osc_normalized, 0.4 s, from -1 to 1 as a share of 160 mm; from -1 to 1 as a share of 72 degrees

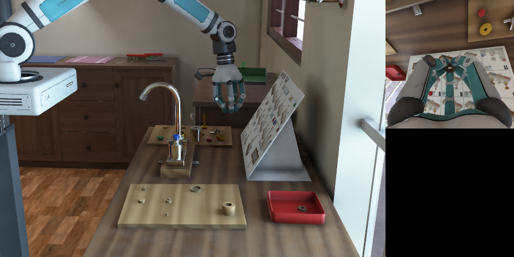R 679 237 963, 11 -11 -99, 88 47 5, 18, tips 0 -16 147, 17 -5 147, 10 14 146, -10 14 146, -16 -5 146. Base. Camera 678 -1242 1352, -8 95 -30, 100 8 0

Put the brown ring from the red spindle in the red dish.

[0.232, -0.562, 0.049, -0.034, -0.013, 0.169, 0.96, 0.000, 0.000, 0.000, 0.000, 0.000, 0.000, 0.000, 0.000, 0.000, 0.000, 0.000, 0.000, 0.000, 0.000, 0.000, 0.000, 0.000, 0.000]
